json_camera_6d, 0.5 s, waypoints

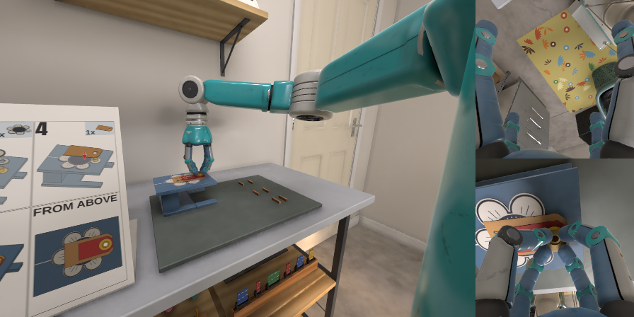R -113 33 484, -1 98 21, 90 10 -42, 13, tips 0 -13 121, 15 0 122, 0 14 122, -14 0 122. L -379 -40 -123, 1 97 23, 70 -17 69, 126, tips 0 73 123, 73 0 123, 0 -73 123, -73 0 123. Base. Head -46 13. Camera 1061, 0 -97 -22
{"right": {"position": [-0.113, 0.033, 0.484], "rotation": [0.427, -0.188, 0.885, 0.904, 0.100, -0.415], "gripper": 0.013, "thumb": [0.000, -0.013, 0.121], "index": [0.015, 0.000, 0.122], "middle": [0.000, 0.014, 0.122], "ring": [-0.014, 0.000, 0.122]}, "left": {"position": [-0.379, -0.040, -0.123], "rotation": [-0.715, -0.156, 0.682, 0.699, -0.167, 0.695], "gripper": 0.126, "thumb": [0.000, 0.073, 0.123], "index": [0.073, 0.000, 0.123], "middle": [0.000, -0.073, 0.123], "ring": [-0.073, 0.000, 0.123]}, "base": [0.000, 0.000, 0.000], "head": [-0.796, 0.225]}

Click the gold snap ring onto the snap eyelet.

{"right": {"position": [-0.112, 0.038, 0.485], "rotation": [0.427, -0.199, 0.882, 0.904, 0.095, -0.416], "gripper": 0.000, "thumb": [0.000, -0.004, 0.117], "index": [-0.002, 0.000, 0.113], "middle": [0.000, -0.001, 0.113], "ring": [0.001, 0.000, 0.113]}, "left": {"position": [-0.379, -0.040, -0.123], "rotation": [-0.715, -0.156, 0.682, 0.699, -0.167, 0.695], "gripper": 0.126, "thumb": [0.000, 0.073, 0.123], "index": [0.073, 0.000, 0.123], "middle": [0.000, -0.073, 0.123], "ring": [-0.073, 0.000, 0.123]}, "base": [0.000, 0.000, 0.000], "head": [-0.795, 0.225]}
